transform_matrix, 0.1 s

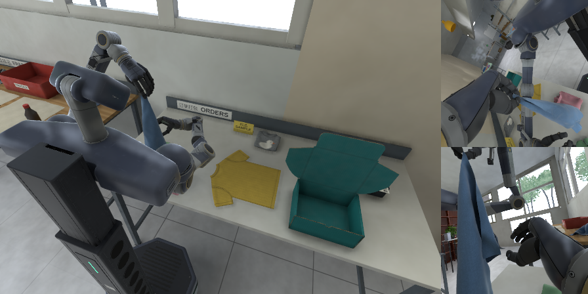R 426 96 207, -90 34 -28, 8 75 66, 28, tips 15 25 124, 21 69 125, 4 69 125, -13 69 122, -27 71 109. L 351 56 466, 11 -31 -94, 52 83 -21, 0, tips 15 -41 122, 21 -55 124, 4 -55 125, -12 -51 122, -27 -54 110. Base. Camera -334 -491 923, 72 22 -66, 33 -94 4
right matrix: -0.437 0.076 -0.896 0.426 -0.568 0.750 0.340 0.096 0.698 0.657 -0.285 0.207; gripper: 0.028; thumb: 0.015 0.025 0.124; index: 0.021 0.069 0.125; middle: 0.004 0.069 0.125; ring: -0.013 0.069 0.122; little: -0.027 0.071 0.109
left matrix: -0.849 0.516 0.110 0.351 0.464 0.829 -0.311 0.056 -0.252 -0.213 -0.944 0.466; gripper: 0.000; thumb: 0.015 -0.041 0.122; index: 0.021 -0.055 0.124; middle: 0.004 -0.055 0.125; ring: -0.012 -0.051 0.122; little: -0.027 -0.054 0.110
base: 0.000 0.000 0.000

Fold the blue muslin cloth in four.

right matrix: -0.429 0.049 -0.902 0.420 -0.615 0.715 0.332 0.095 0.662 0.697 -0.276 0.210; gripper: 0.029; index: 0.020 0.069 0.125
left matrix: -0.849 0.516 0.110 0.351 0.464 0.830 -0.310 0.056 -0.252 -0.212 -0.944 0.466; thumb: 0.015 -0.044 0.122; index: 0.021 -0.053 0.124; middle: 0.004 -0.054 0.124
